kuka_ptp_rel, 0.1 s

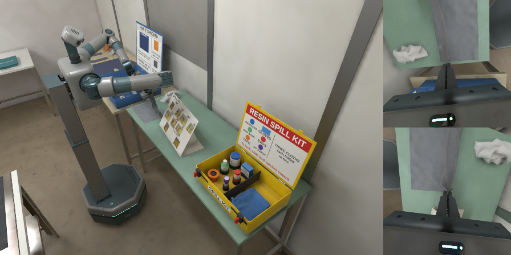R joints 93 26 -117 124 -120 68 20, 517 -80 984, 26 5 -96, 96 -6 26, 3. L joints 102 37 -126 130 -119 61 8, 513 170 1012, 26 -5 -96, -96 5 -26, 2. Torso joints 854. Base. Camera -166 -1659 2094, 43 65 -63, 82 -57 -4

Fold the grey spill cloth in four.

R: PTP_REL {A1 -0.99, A2 -0.23, A3 -0.41, A4 1.47, A5 -3.26, A6 1.54, A7 2.38}
R: GRIP(5.9)
L: PTP_REL {A1 -1.49, A2 0.30, A3 -0.07, A4 1.64, A5 -3.81, A6 1.70, A7 2.33}
L: GRIP(0.4)
